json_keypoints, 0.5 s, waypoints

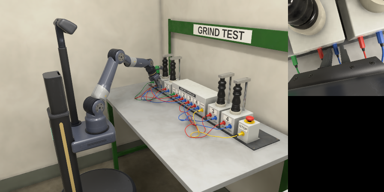R 658 208 911, 41 0 -91, 0 -100 0, 24. Base. Camera -246 -1477 1581, 38 85 -37, 90 -43 -5
{"arm": {"points": [608.3, 208.8, 1020.2, 657.8, 230.3, 910.8, 657.7, 186.2, 911.0]}, "base": [0.0, 0.0, 0.000]}

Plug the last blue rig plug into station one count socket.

{"arm": {"points": [591.0, 209.7, 1045.9, 641.3, 252.4, 936.5, 640.2, 164.6, 936.9]}, "base": [-0.1, -0.4, 0.000]}
